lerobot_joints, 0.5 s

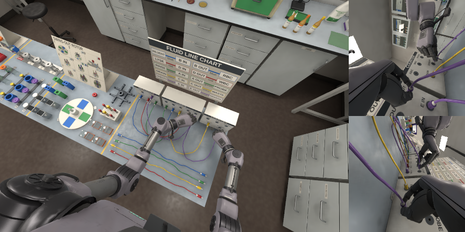R joints 4 2 75 71 -40 -133, 533 -155 57, 76 2 -65, 17 96 23, 2, tips 15 35 124, 21 58 126, 5 45 63, -12 44 55, -28 40 51. L joints 2 -6 79 86 -42 -129, 532 36 122, 76 -28 -58, -19 77 -61, 1, tips 13 -35 124, 21 -58 126, 5 -45 63, -12 -43 56, -28 -40 51. Torso joints 778. Base. Camera 211 23 925, 33 15 -93, 42 -91 0
{"right_j1.pos": 3.6, "right_j2.pos": 2.2, "right_j3.pos": 74.8, "right_j4.pos": 71.2, "right_j5.pos": -39.9, "right_j6.pos": -132.9, "right_grip.pos": 2, "right_thumb_x.pos": 14.6, "right_thumb_y.pos": 34.9, "right_thumb_z.pos": 124.0, "right_index_x.pos": 21.4, "right_index_y.pos": 58.2, "right_index_z.pos": 125.8, "right_middle_x.pos": 5.0, "right_middle_y.pos": 44.8, "right_middle_z.pos": 62.6, "right_ring_x.pos": -11.8, "right_ring_y.pos": 43.5, "right_ring_z.pos": 55.0, "right_little_x.pos": -27.7, "right_little_y.pos": 40.1, "right_little_z.pos": 51.1, "left_j1.pos": 2.0, "left_j2.pos": -5.8, "left_j3.pos": 79.1, "left_j4.pos": 85.7, "left_j5.pos": -42.0, "left_j6.pos": -129.5, "left_grip.pos": 1, "left_thumb_x.pos": 13.5, "left_thumb_y.pos": -34.8, "left_thumb_z.pos": 123.7, "left_index_x.pos": 21.4, "left_index_y.pos": -57.6, "left_index_z.pos": 125.6, "left_middle_x.pos": 5.0, "left_middle_y.pos": -44.8, "left_middle_z.pos": 62.5, "left_ring_x.pos": -11.8, "left_ring_y.pos": -42.7, "left_ring_z.pos": 55.7, "left_little_x.pos": -27.7, "left_little_y.pos": -40.2, "left_little_z.pos": 50.7, "t1.pos": 778.3, "forward.pos": 0.0, "left.pos": 0.0, "turn_left.pos": 0.0}

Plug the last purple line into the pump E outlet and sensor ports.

{"right_j1.pos": 5.7, "right_j2.pos": 2.1, "right_j3.pos": 72.5, "right_j4.pos": 71.2, "right_j5.pos": -39.4, "right_j6.pos": -133.1, "right_grip.pos": 0, "right_thumb_x.pos": 18.5, "right_thumb_y.pos": 48.8, "right_thumb_z.pos": 119.4, "right_index_x.pos": 20.4, "right_index_y.pos": 43.8, "right_index_z.pos": 120.4, "right_middle_x.pos": 5.0, "right_middle_y.pos": 44.6, "right_middle_z.pos": 63.3, "right_ring_x.pos": -11.8, "right_ring_y.pos": 43.5, "right_ring_z.pos": 54.9, "right_little_x.pos": -27.5, "right_little_y.pos": 40.2, "right_little_z.pos": 51.0, "left_j1.pos": 3.9, "left_j2.pos": -6.4, "left_j3.pos": 77.6, "left_j4.pos": 83.4, "left_j5.pos": -40.7, "left_j6.pos": -127.1, "left_grip.pos": 0, "left_thumb_x.pos": 17.8, "left_thumb_y.pos": -49.6, "left_thumb_z.pos": 118.8, "left_index_x.pos": 20.3, "left_index_y.pos": -43.4, "left_index_z.pos": 119.8, "left_middle_x.pos": 5.0, "left_middle_y.pos": -44.9, "left_middle_z.pos": 62.4, "left_ring_x.pos": -11.6, "left_ring_y.pos": -42.3, "left_ring_z.pos": 55.7, "left_little_x.pos": -27.4, "left_little_y.pos": -39.6, "left_little_z.pos": 51.2, "t1.pos": 778.4, "forward.pos": -0.1, "left.pos": 0.2, "turn_left.pos": 0.0}
